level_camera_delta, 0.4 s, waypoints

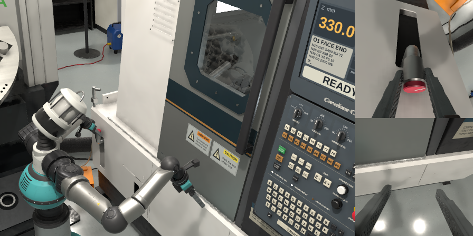R 162 1064 1207, 52 82 23, 41 -1 -91, 80. L -386 1349 2054, 32 78 53, -86 1 51, 38. Camera 1965, 4 50 86, 100 -8 0

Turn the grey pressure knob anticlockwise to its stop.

R500500500 L501500497499476500462
